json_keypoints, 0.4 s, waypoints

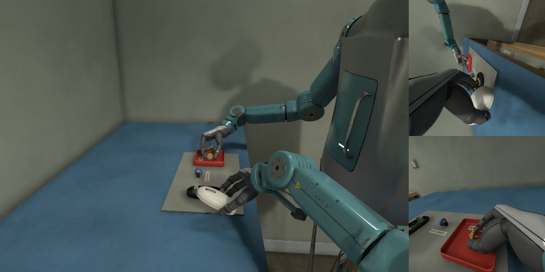R 479 -286 26, -6 76 -64, 100 8 1, 10, tips 15 30 124, 15 65 125, 6 45 63. L 391 68 61, 69 1 -72, -6 100 -5, 51, tips 15 -13 124, 24 -78 125, 6 -80 125. Base. Camera 344 635 432, 16 -93 -33, -99 -17 0
{"right": {"points": [485.9, -377.2, 103.0, 464.3, -286.9, 25.5, 494.0, -284.4, 25.9], "thumb": [14.9, 29.7, 124.4], "index": [15.1, 64.6, 125.2], "middle": [6.1, 44.6, 62.6]}, "left": {"points": [308.3, 67.3, 148.1, 388.8, 103.8, 59.5, 393.2, 33.2, 62.7], "thumb": [14.7, -13.1, 124.3], "index": [23.6, -78.1, 125.2], "middle": [5.7, -79.8, 125.2]}, "base": [0.0, 0.0, 0.000]}

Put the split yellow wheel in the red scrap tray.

{"right": {"points": [485.9, -377.2, 102.2, 463.4, -287.1, 24.6, 494.9, -284.4, 25.0], "thumb": [15.1, 27.9, 124.4], "index": [15.2, 66.5, 125.3], "middle": [6.1, 44.7, 62.7]}, "left": {"points": [308.4, 67.0, 148.1, 389.3, 96.0, 59.9, 392.8, 40.5, 62.4], "thumb": [15.7, -28.1, 122.3], "index": [22.4, -71.2, 124.3], "middle": [6.4, -71.7, 124.0]}}
